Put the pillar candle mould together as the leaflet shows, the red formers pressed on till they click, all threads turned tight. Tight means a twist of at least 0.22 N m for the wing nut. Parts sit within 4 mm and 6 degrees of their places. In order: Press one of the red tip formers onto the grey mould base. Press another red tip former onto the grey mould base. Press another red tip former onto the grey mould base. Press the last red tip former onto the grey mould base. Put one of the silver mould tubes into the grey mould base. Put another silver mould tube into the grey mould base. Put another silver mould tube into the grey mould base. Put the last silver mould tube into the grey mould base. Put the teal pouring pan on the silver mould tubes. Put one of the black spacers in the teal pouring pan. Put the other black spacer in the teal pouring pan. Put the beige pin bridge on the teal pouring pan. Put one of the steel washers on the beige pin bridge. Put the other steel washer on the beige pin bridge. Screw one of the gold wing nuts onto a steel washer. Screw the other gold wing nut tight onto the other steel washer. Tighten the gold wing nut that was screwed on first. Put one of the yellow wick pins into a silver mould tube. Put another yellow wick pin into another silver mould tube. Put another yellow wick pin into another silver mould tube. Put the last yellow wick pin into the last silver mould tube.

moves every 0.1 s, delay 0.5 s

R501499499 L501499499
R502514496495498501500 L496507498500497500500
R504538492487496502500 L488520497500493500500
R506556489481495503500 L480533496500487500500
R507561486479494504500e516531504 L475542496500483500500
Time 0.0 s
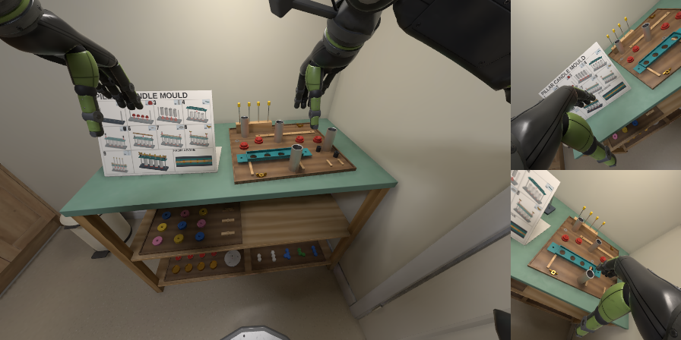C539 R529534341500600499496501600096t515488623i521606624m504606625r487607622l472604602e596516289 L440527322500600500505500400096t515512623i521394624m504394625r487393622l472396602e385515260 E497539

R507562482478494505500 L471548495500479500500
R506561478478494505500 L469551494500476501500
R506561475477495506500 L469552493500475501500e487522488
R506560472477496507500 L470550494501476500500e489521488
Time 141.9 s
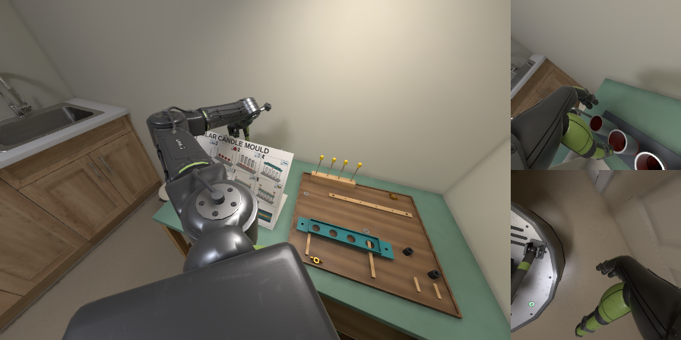C542 R549746153426567500567574492096t515488623i521606624m504606625r487607622l472604602e553622150 L486608424502600505559503419077t515499624i523408626m506408625r490460566l479461560e446554346 E573542

L550486463499512500500
L548489460499512501500
L547492457499512501500
L545496455499513500500
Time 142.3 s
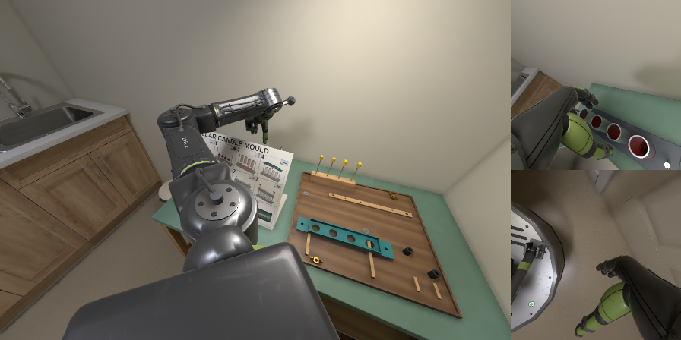C542 R549746153426567500567574492096t515488623i521606624m504606625r487607622l472604602e553622150 L508598414502600504546503411077t515499624i523408626m506408625r490460566l479461560e452554350 E573542

L543500454499513500500
L541504452499513501500
L540509451499513501500
L537514451499512500500e533499505
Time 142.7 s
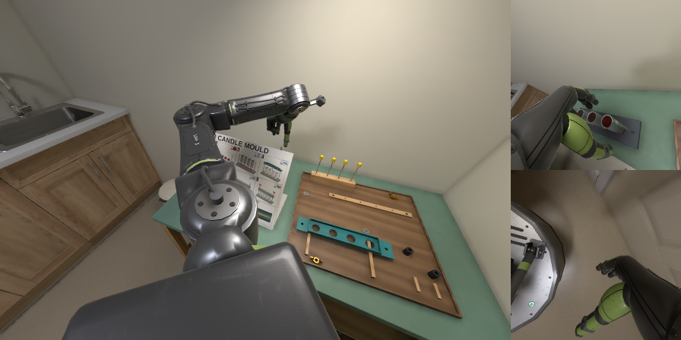C542 R549746153426567500567574492096t515488623i521606624m504606625r487607622l472604602e553622150 L529591398502600503530502404077t515499624i523408626m506408625r490460566l479461560e462553354 E573542

L534520451499512500500e534499503
Re501500499 L530525451500512500500e534501502
L526531451500512500500
L523533452499512500500
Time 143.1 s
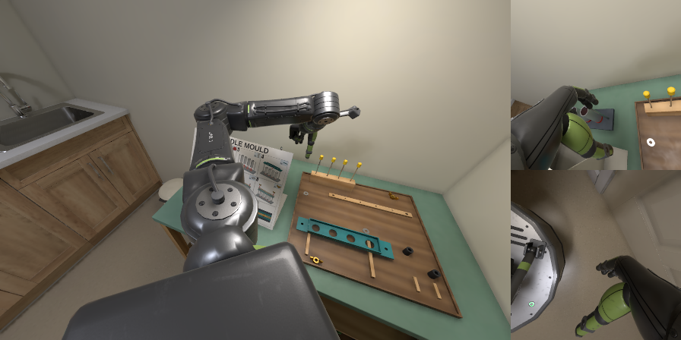C542 R548746153426567500567574492096t515488623i521606624m504606625r487607622l472604602e553622150 L548592379501600502511501401077t515499624i523408626m506408625r490460566l479461560e474553358 E573542

L520537453499511501500
L517538456499510500500
L516537458499509500500e535514492
L513534464500508500500
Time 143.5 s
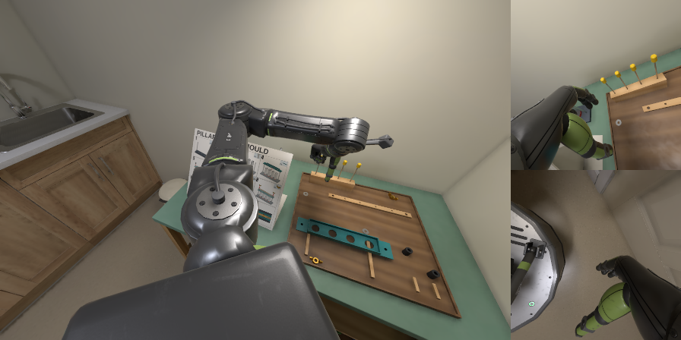C542 R548747153425567500566574492096t515488623i521606624m504606625r487607622l472604602e552622151 L563601358501600501493501400077t515499624i523408626m506408625r490460566l479461560e489553359 E573542

L511530469500507500500
L508526476
L505521484500502499500
L502515491500502500500
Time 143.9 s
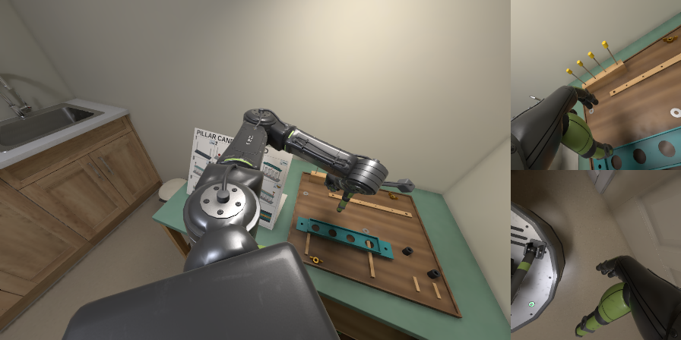C542 R548746154426567500566574492096t515488623i521606624m504606625r487607622l472604602e553622151 L572616338500600500476500403077t515499624i523408626m506408625r490460566l479461560e505559358 E573542

hold
L500500499
hold
hold
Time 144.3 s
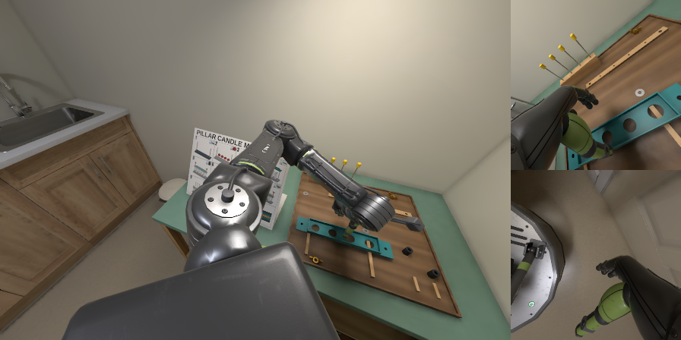C542 R548746154425567500566574492096t515488623i521606624m504606625r487607622l472604602e552622151 L577630324499600500467500405077t515499624i523408626m506408625r490460566l479461560e517565354 E573542

L499499500
hold
L498500501
hold
L498499500
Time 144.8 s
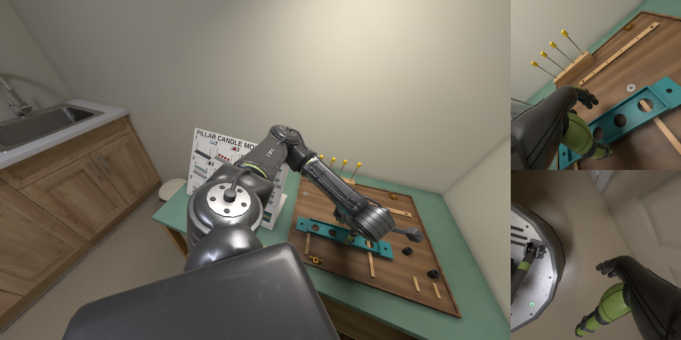C542 R548746154425567500566574492096t515488623i521606624m504606625r487607622l472604602e552622151 L578634322499600500466500406077t515499624i523408626m506408625r490460566l479461560e519567352 E573542

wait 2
L499506499500500499500t500495500i500504500m500505500
L499513498
L498516498500500499500i500504500m500505500
L499514499t500496500i500504500m500505500
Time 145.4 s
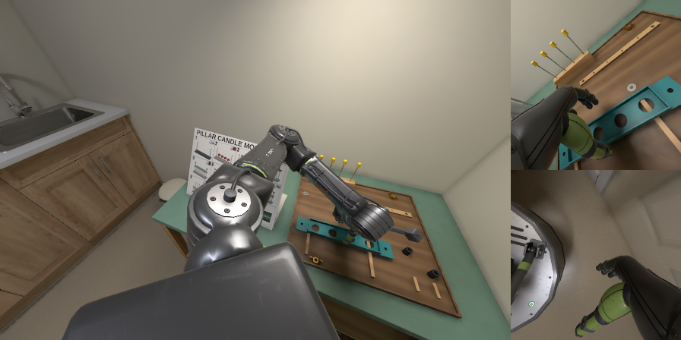C542 R548746154425567500566574492096t515488623i521606624m504606625r487607622l472604602e552622151 L578634322499600500466500406077t515499624i523408626m506408625r490460566l479461560e518567352 E573542

L499511499t500496500i500504500m500505500e503502498
L499508499t500496500i500504500m500505500
Lt500496500i500504500m500505500
Lt500496500i500504500m500505500
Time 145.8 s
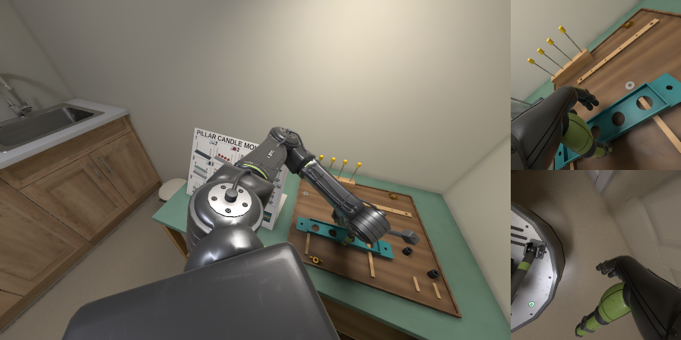C542 R548746154425567500566574492096t515488623i521606624m504606625r487607622l472604602e553622151 L578638322500600500466500406069t515495624i523411626m506412625r490460566l479461560e519569352 E573542

L499499500t500496500i500505500m500505500
Lt500496500i500505500m500499500
Lt500501500i500505500m500499500
Lt500496500i500501500m500503500
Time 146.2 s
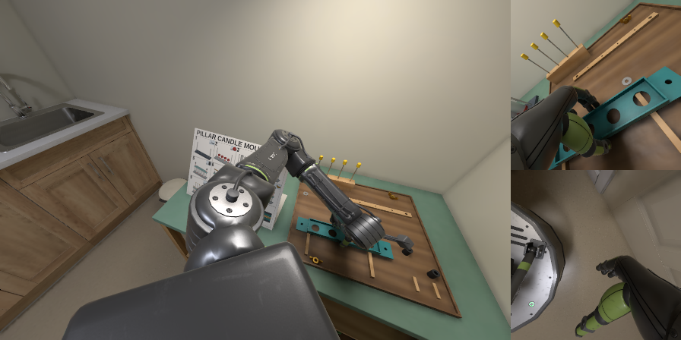C542 R548746154425567500566574492096t515488623i521606624m504606625r487607622l472604602e552622151 L578643322500600500466500406059t515491624i523416626m506418625r490460566l479461560e519571351 E573542

Lt500489499i500504499m500507499r500499498l500499498
Lt501482498i500507499m500509498r500500497l501500497
L499495499t501482498i500508499r500500497l501500497
L499490499t501481497i499509499m500510498r500500497l501500497
L499484500r500500497
L499481500r500500497l500500498
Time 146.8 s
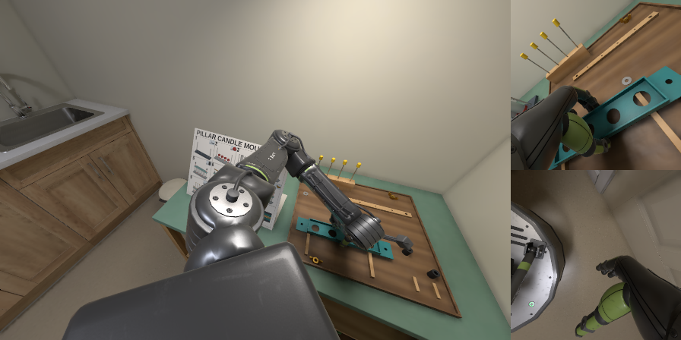C542 R548747154425567500566574492096t515488623i521606624m504606625r487607622l472604602e552622151 L578643322500600500466500406053t515489625i523420626m506420626r490460566l479461560e519571351 E573542

L499485500r500500497l500500498
hold
Lr500499497l500499498
hold
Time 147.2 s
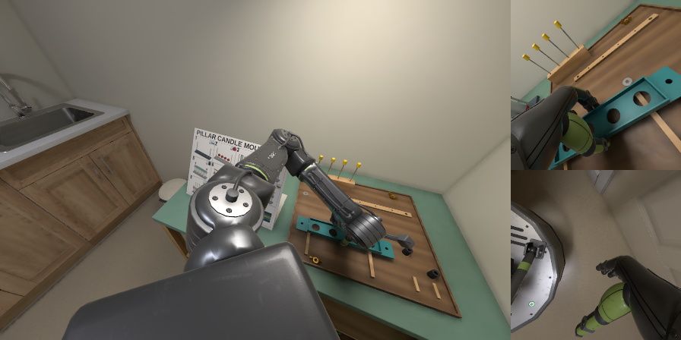C542 R548746153425567500566574492096t515488623i521606624m504606625r487607622l472604602e552622151 L577641322500600500466500406051t515487624i524421625m506421625r490460562l479461556e519570352 E573542

L499497501
L500487509r499499499l500499499
L501475520
L502467532
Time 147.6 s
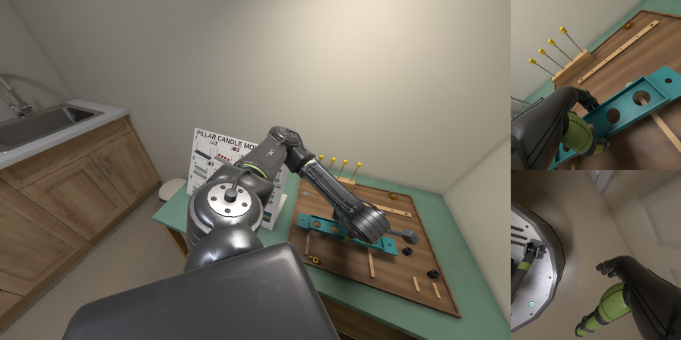C542 R548746153425567500566574492096t515488623i521606624m504606625r487607622l472604602e552622151 L577637322501600500466500406051t515487624i523421625m506421626r491460559l479460553e518568352 E573542

L502463541500501500500r500499499l500499499
L503460547e471478510
L503459550500501500500e472480507
L502459551e473484505
L498460551
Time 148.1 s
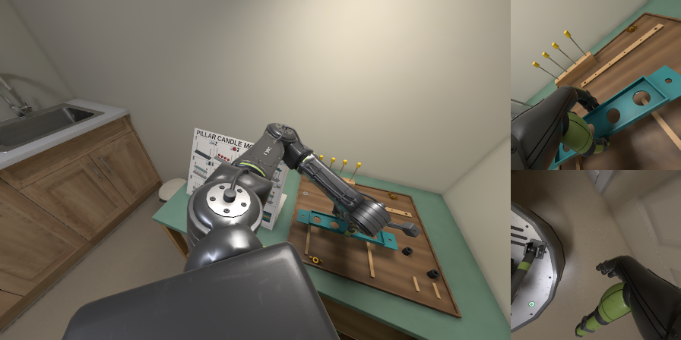C542 R548747154425567500566574492096t515488623i521606624m504606625r487607622l472604602e552622151 L578632326500600500466500406051t515487624i523421625m506421626r490459557l478459552e515566354 E573542

L491463552
L483466552501501500500
L472471551
L464477548500501500500
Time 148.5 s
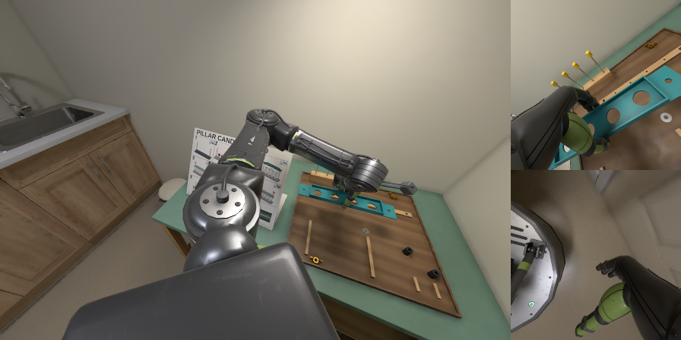C542 R548746153426567500567574492096t515488623i521606624m504606625r487607622l472604602e553622150 L580616346500600500465500406051t515487624i523421625m506421626r490458556l478458551e503557358 E573542

L456485543
L450491539501501499500
L446495536
L444497533501501500500e454504486
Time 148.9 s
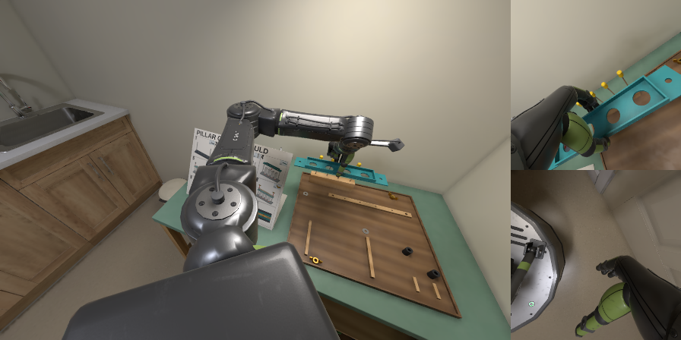C542 R548747153425567500566574492096t515488623i521606624m504606625r487607622l472604602e552622151 L576601368500600500464500407051t515487624i523421625m506421626r490458556l478458551e491553359 E573542

L444497533e459505485
L445498533500501500500e465506483
L445498533e469505483
L446498532
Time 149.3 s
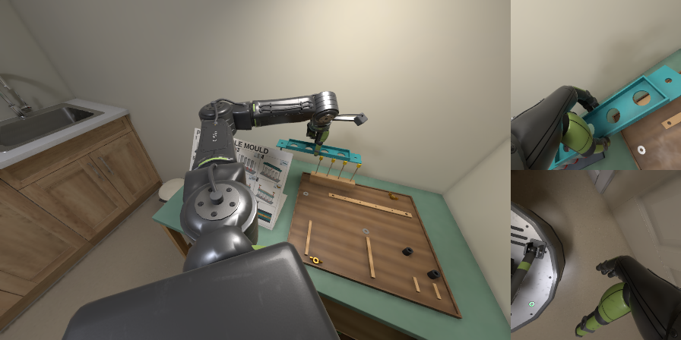C542 R548746153425567500566574492096t515488623i521606624m504606625r487607622l472604602e552622151 L559595388500600500463500407051t515487624i523421625m506421626r490458556l478458551e472553357 E573542

L447499531
L452500529500501500500
L458501525
L465503521
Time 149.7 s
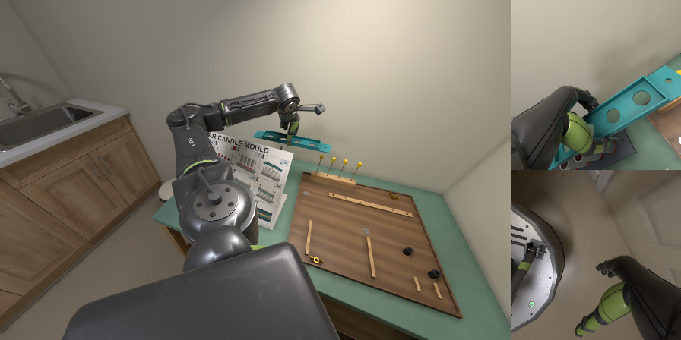C542 R549746153426567500567574492096t515488623i521606624m504606625r487607622l472604602e554622150 L535594403500600500462500408051t515487624i523421625m506421626r490458556l478458551e454554351 E573542

L475507515
L485510509
L494507503
L498501500
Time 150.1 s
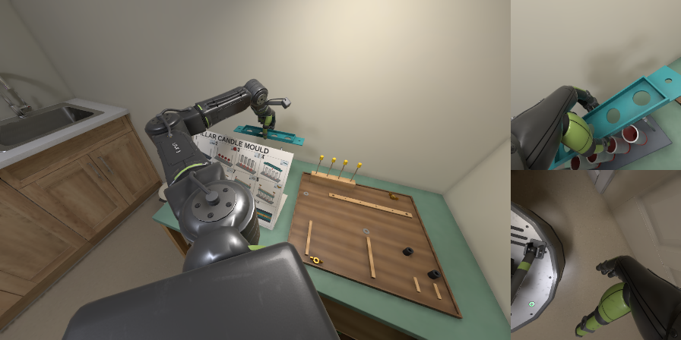C542 R549746153426567500567574492096t515488623i521606624m504606625r487607622l472604602e553622150 L512595417500600500461500408051t515487624i523421625m506421626r490458556l478458551e445556345 E573542

hold
hold
L501498499
hold
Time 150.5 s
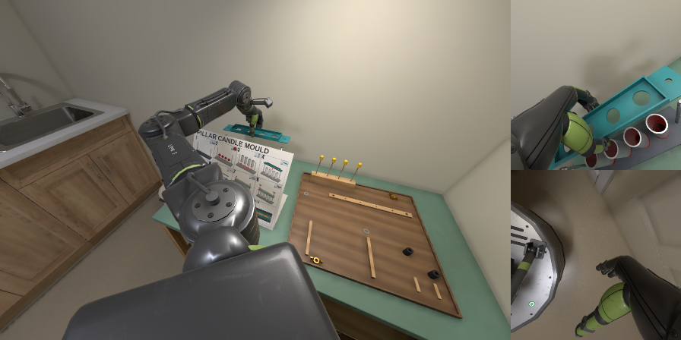C542 R549746153426567500567574492096t515488623i521606624m504606625r487607622l472604602e553622150 L500598424500600500461500408051t515487624i523421625m506421626r490458556l478458551e442556343 E573542

L502498499
L503498498
hold
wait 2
L498498491501500502500e495504496
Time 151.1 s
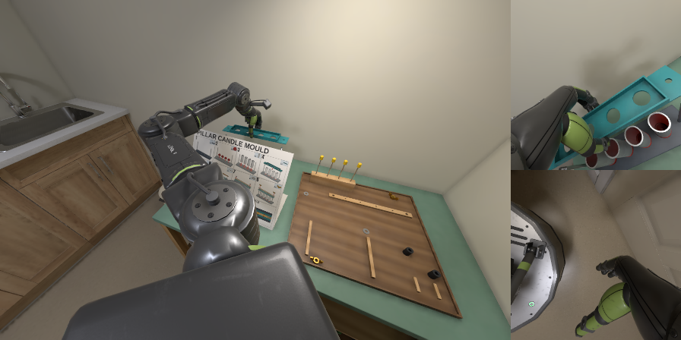C542 R549746153426567500567574492096t515488623i521606624m504606625r487607622l472604602e553622150 L500599424500600500461500408051t515487624i523421625m506421626r490458556l478458551e442556343 E573542

L495499484502500504500
L494500483
L494501487
L496502491
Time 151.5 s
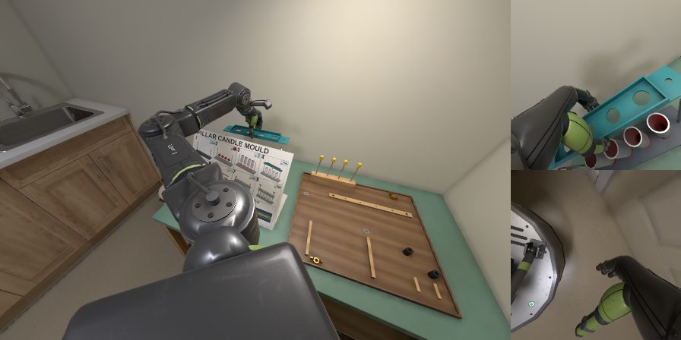C542 R549746153426567500567574492096t515488623i521606624m504606625r487607622l472604602e553622150 L500599424500600500461500408051t515487624i523421625m506421626r490458556l478458551e442556343 E573542

L499502495
hold
L500499499500500501500
hold
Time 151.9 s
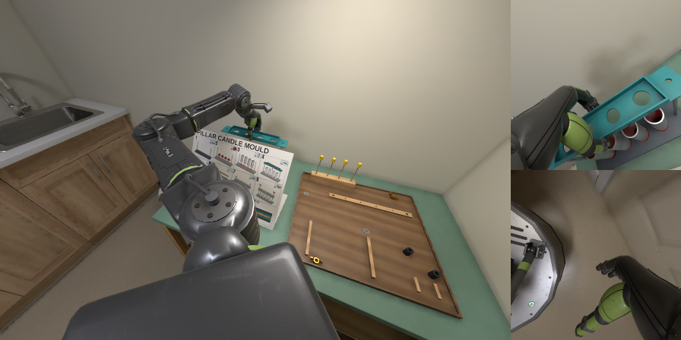C542 R549746153426567500567574492096t515488623i521606624m504606625r487607622l472604602e553622150 L498599420497600502461500408051t515487624i523421625m506421626r490458556l478458551e439557340 E573542

L501498498
hold
hold
L500499500
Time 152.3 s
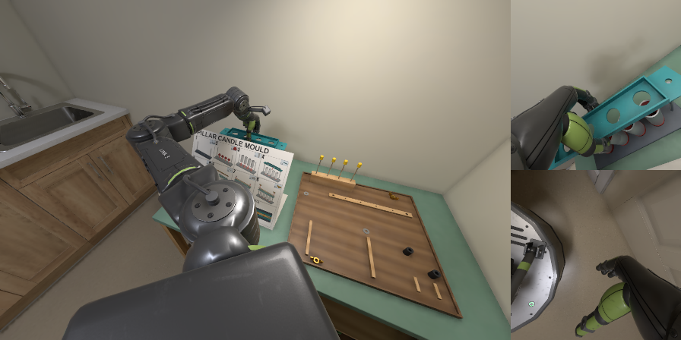C542 R549746153426567500567574492096t515488623i521606624m504606625r487607622l472604602e553622150 L497601417497600502461500408051t515487624i523421625m506421626r490458556l478458551e437557339 E573542

L501500500500499499500
L501503499
L501505499
L500503499
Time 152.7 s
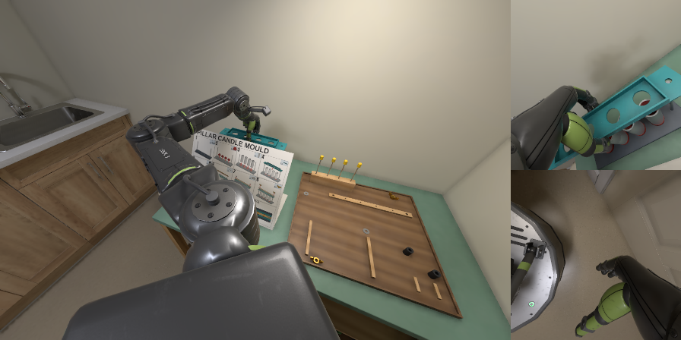C542 R549746153426567500567574492096t515488623i521606624m504606625r487607622l472604602e553622150 L497601417496600502461500408051t515487624i523421625m506421626r490458556l478458551e437557339 E573542

L501500499
hold
hold
L501499499
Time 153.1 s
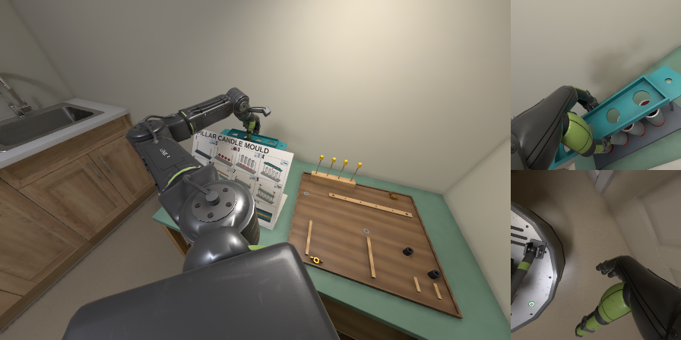C542 R549746153426567500567574492096t515488623i521606624m504606625r487607622l472604602e553622150 L497602417497600501462500408051t515487624i523421625m506421626r490458556l478458551e437557339 E573542

L500501499500500501500
L500503500
L500503500499500499500
L501501499
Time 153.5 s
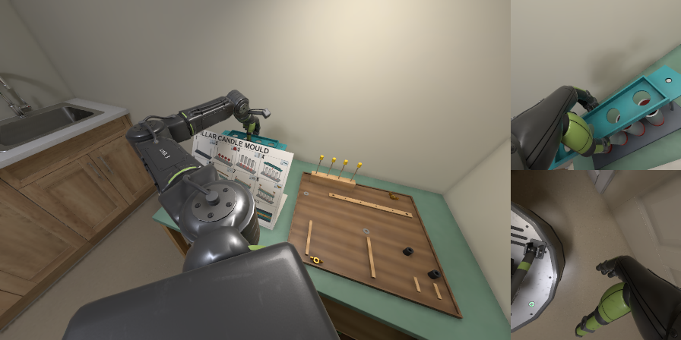C542 R549746153426567500567574492096t515488623i521606624m504606625r487607622l472604602e553622150 L497603417497600502462500408051t515487624i523421625m506421626r490458556l478458551e437557339 E573542

hold
hold
hold
L500500499500501499500
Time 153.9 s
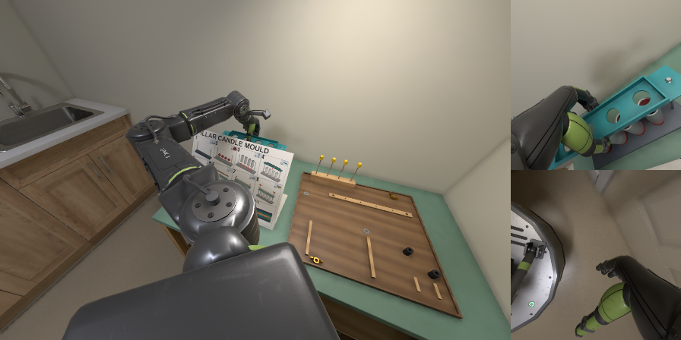C542 R549746153426567500567574492096t515488623i521606624m504606625r487607622l472604602e553622150 L497604417496600501462500408051t515487624i523421625m506421626r490458556l478458551e437557339 E573542

L499503500
L499505500500500499500
L500506499
L500508499
